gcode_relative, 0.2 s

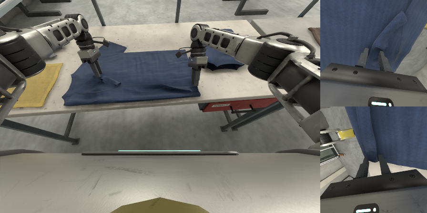R 464 -175 837, -58 -4 -82, 81 7 -58, 30. L 529 326 837, -34 -4 -94, -93 -9 35, 30. Base. Head 0 62. Camera 104 0 1256, 47 0 -88, 0 -100 0

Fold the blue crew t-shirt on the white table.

T1 G91 G1 X-7.3 Y0.9 Z1.4 A0.1 B-2.5 C0.0 S25.8
T2 G91 G1 X-7.1 Y-2.1 Z0.3 A0.4 B-1.5 C0.0 S26.3
